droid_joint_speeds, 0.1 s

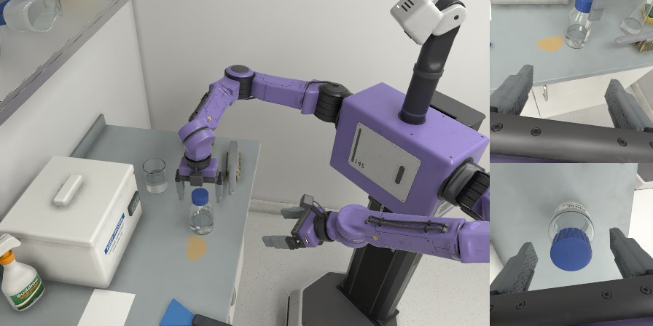R joints 96 58 90 98 55 116 133, 521 -280 132, 0 0 -100, -76 66 0, 94. L joints 129 35 49 129 28 11 80, 437 -46 165, 34 -78 -53, -92 -40 0, 94. Torso joints 779. Camera 923 433 958, -47 -60 -65, -80 60 3

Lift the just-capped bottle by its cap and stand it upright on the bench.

[0.29, 0.19, 0.11, 0.31, -0.05, 0.12, 0.06, 0.00, 0.00, 0.00, 0.00, 0.01, 0.00, 0.01, 0.00, 0.00, 0.000]
